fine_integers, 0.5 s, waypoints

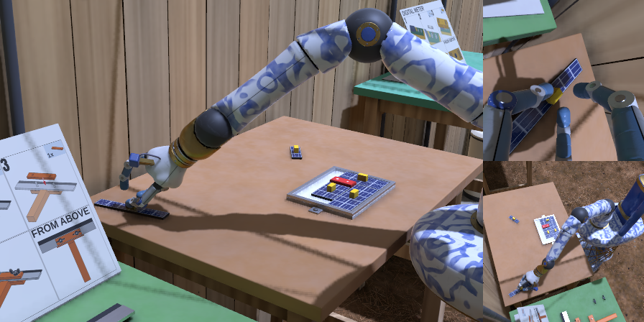R 735 318 39, 71 19 -68, 56 -74 37, 29, tips 0 -23 147, 19 11 146, -20 11 146. Camera -203 1168 592, 57 -74 -36, -79 -62 2
73509,31774,3944,25631,10838,12103,2920,0,-2276,14657,1947,1094,14616,-1964,1140,14621

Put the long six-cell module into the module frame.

74471,31998,3066,25591,10798,12153,1436,0,-1349,14659,1268,747,14624,-1324,801,14628
